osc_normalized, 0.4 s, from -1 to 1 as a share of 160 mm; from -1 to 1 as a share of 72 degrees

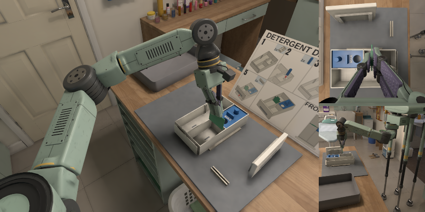R 753 -60 957, -13 -38 -92, -96 28 2, 5. Camera 319 -242 1429, 50 51 -70, 66 -75 -8

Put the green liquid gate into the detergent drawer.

[0.380, 0.299, -0.027, -0.002, -0.014, -0.002, 1.00]
